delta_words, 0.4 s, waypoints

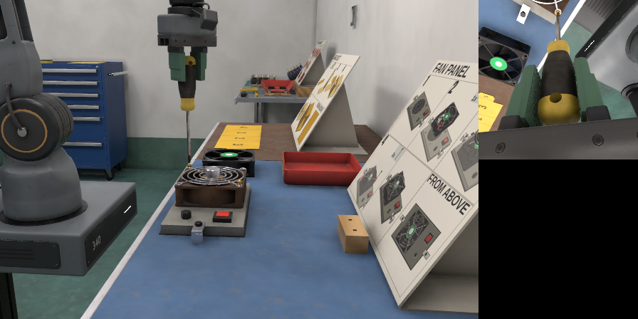R -95 51 836, -1 100 1, -79 0 -61, 31. Base. Camera 288, 0 25 97, 100 -1 0

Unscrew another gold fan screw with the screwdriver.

R right 1 down 3 near 1 tipaway 0 close 10 B501500500
